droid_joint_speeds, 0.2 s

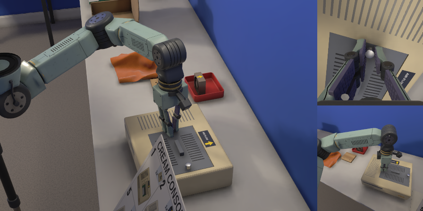R joints -29 104 77 100 74 100 -2, 678 -189 880, 0 0 -100, 95 31 0, 14. Torso joints 541. Camera 436 -1158 1706, 17 78 -60, 97 -24 -4

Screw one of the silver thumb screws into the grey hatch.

[0.00, 0.05, 0.03, -0.01, -0.04, -0.04, 2.28, 0.94, -0.006]
